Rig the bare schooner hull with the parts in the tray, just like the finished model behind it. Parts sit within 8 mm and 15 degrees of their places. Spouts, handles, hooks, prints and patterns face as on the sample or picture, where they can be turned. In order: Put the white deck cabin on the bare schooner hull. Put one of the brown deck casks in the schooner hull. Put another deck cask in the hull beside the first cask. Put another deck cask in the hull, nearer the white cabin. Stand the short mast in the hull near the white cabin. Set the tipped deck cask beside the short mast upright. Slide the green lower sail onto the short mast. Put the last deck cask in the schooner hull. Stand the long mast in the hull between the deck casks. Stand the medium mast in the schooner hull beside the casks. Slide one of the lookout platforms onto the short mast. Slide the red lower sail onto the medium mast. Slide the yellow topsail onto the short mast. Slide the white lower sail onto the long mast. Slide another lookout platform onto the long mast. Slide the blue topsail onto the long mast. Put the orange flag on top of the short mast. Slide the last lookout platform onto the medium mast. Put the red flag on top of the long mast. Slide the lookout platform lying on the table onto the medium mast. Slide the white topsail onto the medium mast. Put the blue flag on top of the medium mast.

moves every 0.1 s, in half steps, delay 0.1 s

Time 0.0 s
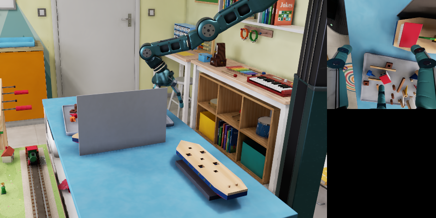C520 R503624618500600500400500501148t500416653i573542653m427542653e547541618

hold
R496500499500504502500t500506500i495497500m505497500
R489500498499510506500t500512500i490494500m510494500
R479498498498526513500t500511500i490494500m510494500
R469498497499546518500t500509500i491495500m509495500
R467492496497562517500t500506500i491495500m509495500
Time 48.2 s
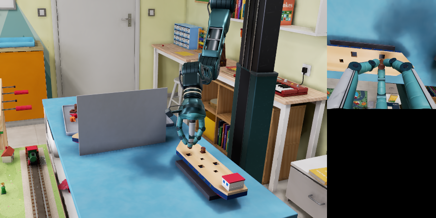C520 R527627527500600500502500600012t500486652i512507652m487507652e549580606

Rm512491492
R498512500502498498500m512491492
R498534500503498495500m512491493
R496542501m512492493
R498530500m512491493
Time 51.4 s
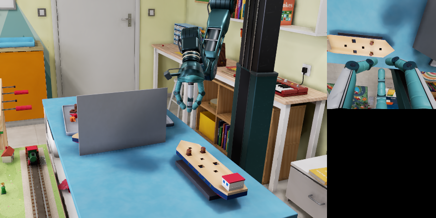C520 R526598543501600498502502600023t500480653i517510652m483510653e546582610

R492476613498502500500
R490484614492502501500
R482490613488504502500
R472494613482506503500
R461500613483506505500
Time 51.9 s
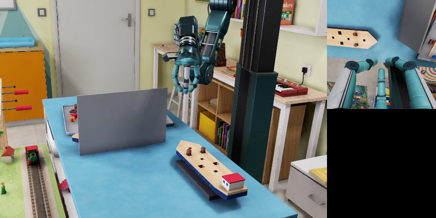C520 R523591571500600491505509599023t500480653i517510652m483510653e544590625

R455508612487506504500
R452518606494506503500
R447526601498504502500
R444532597500504502500
R440536594503504504500
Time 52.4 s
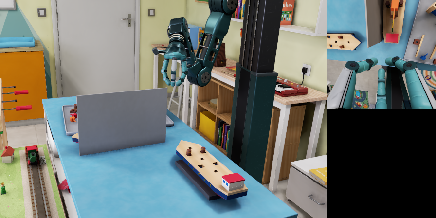C520 R512594599496598481509520598023t500480653i517510652m483510653e545597646

R437538591505504503500
R434542587504504501500
R434546583506504501500
R433550579506502501500
R431554578508500499500
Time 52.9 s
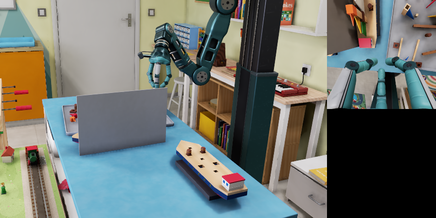C520 R494605624494598484513517598023t500480653i517510652m483510653e545599658

R430556576508498497500
R432558575508498497500
R434562575505496495500
R434562571505496495500
R432558565
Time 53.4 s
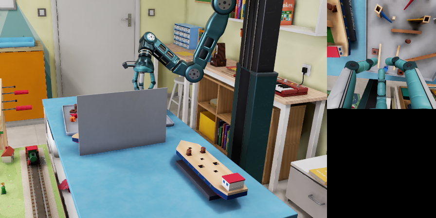C520 R478619642497599488511512599023t500480653i517510652m483510653e539597662

R433556557500500500500
R434556553
R446554540
R464550527
R482536513
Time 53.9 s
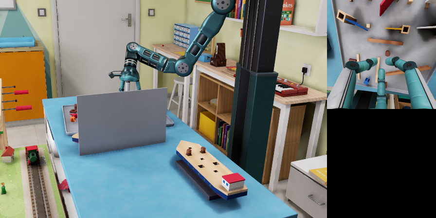C520 R462634657499599488510512599023t500480653i517510652m483510653e528591668

R494516503
hold
hold
hold
hold
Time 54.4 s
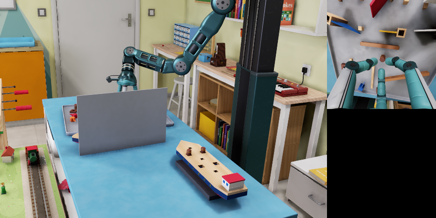C520 R460638658499599488510512599023t500480653i517510652m483510653e526590669

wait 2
R502514500498502500500
R502530500
R502538500
R500534500
R500528500
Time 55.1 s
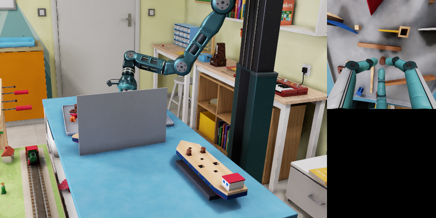C520 R460644658499599487511513599023t500480653i517510652m483510653e527591669

R500518500
R500510500
hold
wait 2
Rt500505500i496498500m504497500
hold
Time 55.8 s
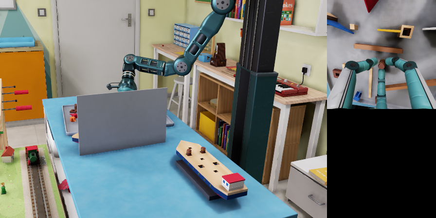C520 R460648658498599488511513599023t500480653i517510652m483510653e527591669

Rt500505500i496498500m505497500
Rt500505500i496498500m505497500
Rt500501499i499499499m502499499
Rt500505497i493496496m507496496
R500500500t500509495i488493493m512493493
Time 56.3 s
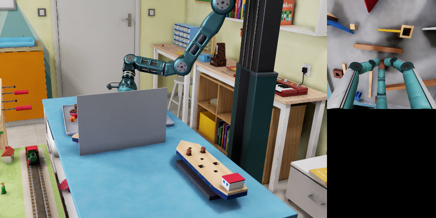C520 R460648658498599488511513599014t500485653i514508653m487508653e527591669

Rt500511494i486492492m514492491
R500490500t500510495m513492492
R500476500
R505456495
R516438487
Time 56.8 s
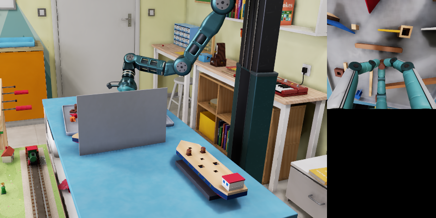C520 R460644658498599488511513599012t500487652i513508652m488507652e528591669

R534428474
R549432459
R565442446500498498500
R574448438
R579454433500498498500
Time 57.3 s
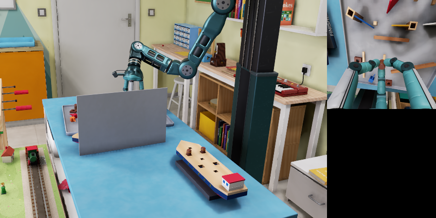C520 R470629650498599488511512599012t500487652i513508652m488507652e534595665

R583458430
R585462430500498500500
R585464430
R585468428498498498500
R582472424498498498500
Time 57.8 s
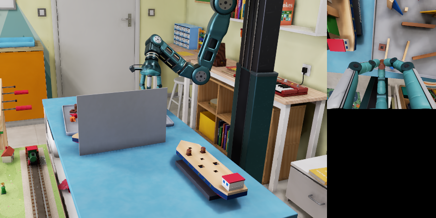C520 R491618632498599488509512599011t500487652i513508652m488507652e549599659

R579474419
R574476414500498498500
R569480408
R566486403498496498500
R560490402
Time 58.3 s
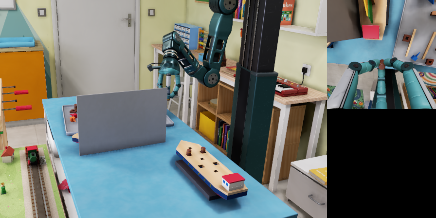C520 R513611608499599488508512599011t500487652i513508652m488507652e558601654

R553492397498498500500
R548496394
R543500391498498500500
R537504388
R528508387
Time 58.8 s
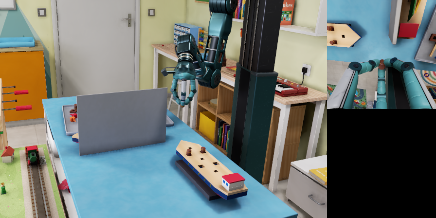C520 R525610584499599488506512599011t500487652i513508652m488507652e557600646

R524510386498498498500
R520512385
R514516386498498500500
R512518384
R510518386498498500500
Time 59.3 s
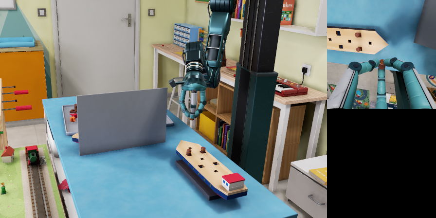C520 R531613555500599488505512599011t500487652i513507652m488507652e554595629

R509518391498496500500
R508520397
R507520403
R506520409
R503520418
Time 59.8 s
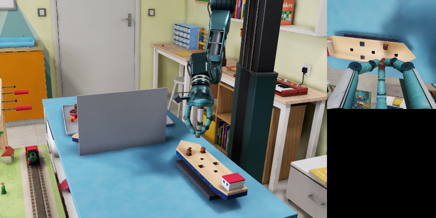C520 R534618527500599488503512599011t500487652i513507652m488507652e553585611

R503520428498498500500
R502522435
R501526449
R500530465
R499526482
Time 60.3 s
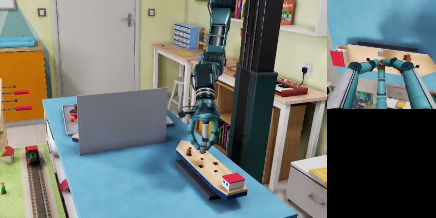C520 R536624509500599488502512599011t500487652i513507652m488507652e552572598

R497514494
hold
hold
Rt500509496m514494492
Rm514494492
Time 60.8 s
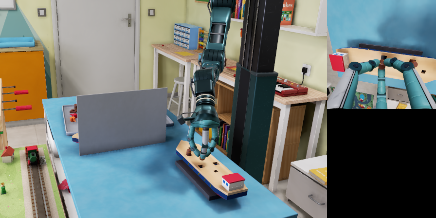C520 R536627507500599487502513599011t500487652i513508652m488507652e552570596

R500504500502500500500i487492492m514494492
R500524498508500497500i487492492m514494492
R500540498511500496500m514494492
R498534498509500496500m514494493
R498520500m514494493
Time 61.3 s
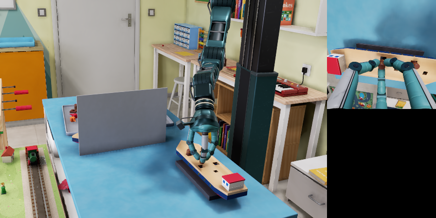C520 R536631507502600492502508600011t500487652i513507652m488507652e551566592

R500512500m514494493
R500512502m514494492
Rm514494492
Rm514494492
Rm514494492
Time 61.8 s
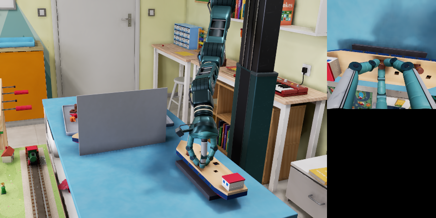C520 R536635507502600493502507600011t500487652i513507652m488507652e550562590

Rm514494492
Rm514494492
Ri487492493m514494492
R500500502m514494492
Rm514494492
Rm514494492
Rm514494492
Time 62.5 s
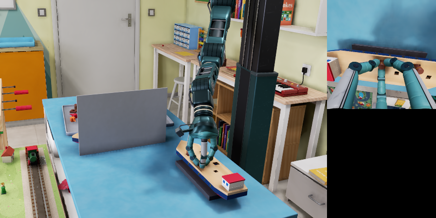C520 R536635507502600493502507600011t500487652i513507652m488507652e550562590

Ri487492492m514494492
Ri487492492m514494492
Rt500504498i493496496m507497496
Rt500501500i500500501m501500500
Rt500499500i501500500m499500500
Rt500498500i501501500m499501500
Rt500498499i502501499m499501499
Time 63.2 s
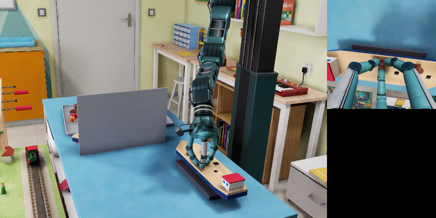C520 R536635507502600493502507600015t500485652i514508652m486508653e550562590

Rt500497500i502501500m498501500
Ri503502500m498501500
Rt500498500i502501500m498501500
R500492502i502501500
R500478500
R499464504t500499500i500500501m499501500
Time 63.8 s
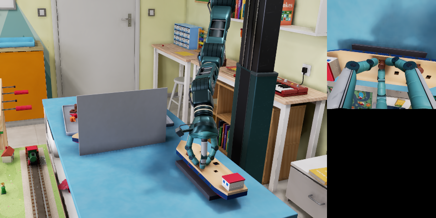C520 R536635507502600493502507600021t500482652i517510652m484509652e550563591

R500458512500502500500
R499464527500504500500
R497474537500506500500
R493482550500508502500t500499501
R490482557501506506500
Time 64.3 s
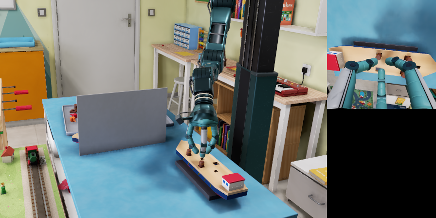C520 R536626511502600493504507600023t500481652i517510653m483510652e552572597

R487484565501504508500
R484484570502504510500
R482484579502506510500
R481482585502506510500
R483484595504508509500
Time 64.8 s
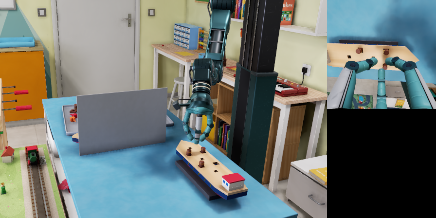C520 R532622529495600493509507599023t500480653i517510653m483510652e554585611

R482484601504510509500
R482484605504512509500
R483484609504512509500
R486484612505514507500
R486486612505516505500
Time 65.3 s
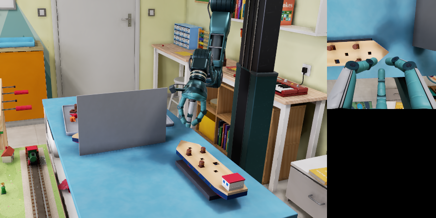C520 R527618555486599496517507598023t500480653i517510653m483510652e557595629

R485488610503516504500
R483490611502518502500
R481490611502520500500
R479492611500524498500
R477496610499526496500
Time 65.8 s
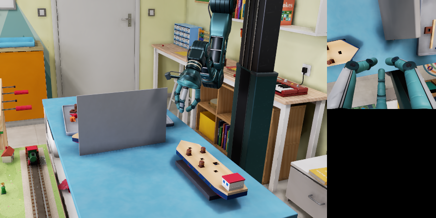C520 R523614584483599499532506595023t500480653i517510653m483510652e561600647

R473500611497530494500
R468504605495532493500
R463508598492534491500
R458510585492536489500
R453512578492536489500
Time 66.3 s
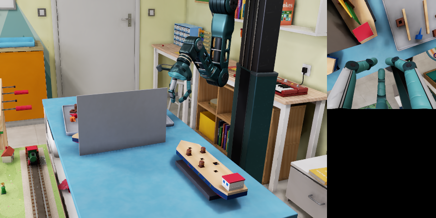C520 R516615612489599498556508582023t500480653i517510653m483510652e569602662

R444514571492532491500
R430520572495528495500
R419522569500524498500
R410526565502520502500
R405528560500520502500
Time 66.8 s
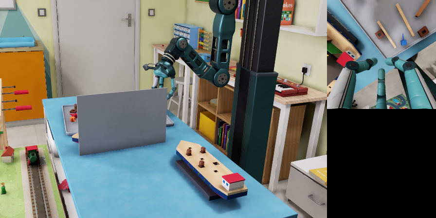C520 R501619631495600494577507563023t500480653i517510653m483510652e568602660

R404530556500520502500
R404532552502520502500
R403534550502520502500
R403534550500520502500
R403536550501520504500
